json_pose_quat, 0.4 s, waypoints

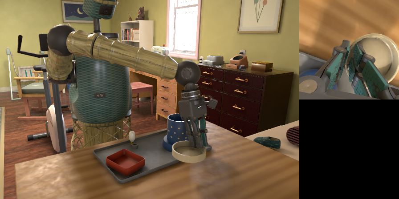R 817 335 94, 23 13 -96, 50 -87 0, 11. Camera 1493 42 443, -95 18 -27, 18 98 0
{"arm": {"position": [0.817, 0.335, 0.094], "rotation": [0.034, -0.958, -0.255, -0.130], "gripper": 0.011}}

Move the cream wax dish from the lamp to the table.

{"arm": {"position": [0.824, 0.333, 0.067], "rotation": [0.032, -0.957, -0.255, -0.133], "gripper": 0.007}}
